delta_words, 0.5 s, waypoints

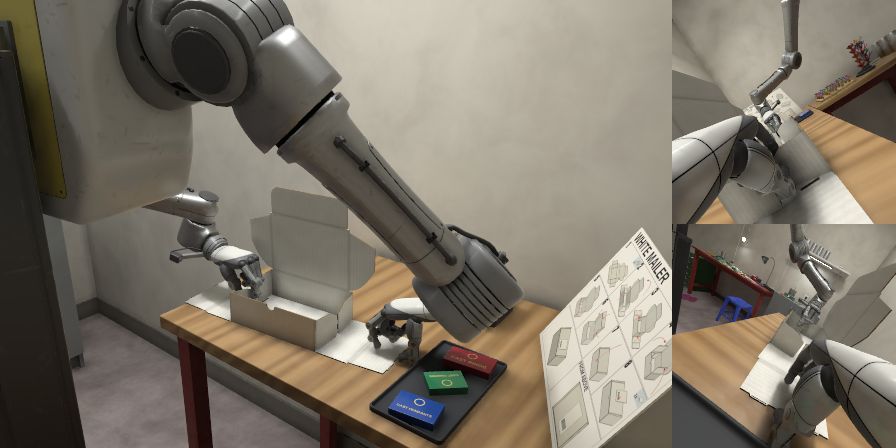R 109 609 929, -26 97 1, -82 -23 52, 23, tips 15 23 122, 17 78 124, 7 47 80, -11 43 71. L -187 588 1105, 41 85 -34, -71 53 46, 0, tips 20 -48 118, 19 -63 127, 7 -48 67, -11 -47 59. Base. Camera 618, 0 34 94, 100 -1 0

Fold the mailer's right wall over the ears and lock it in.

R left 19 up 32 away 13 tipaway 0 close 6t500500501i500500500m500500499r500500500 L right 1 down 10 near 1 tipnear 1 tipleft 1t501483494i505527481m500500500r500500501 B500500500
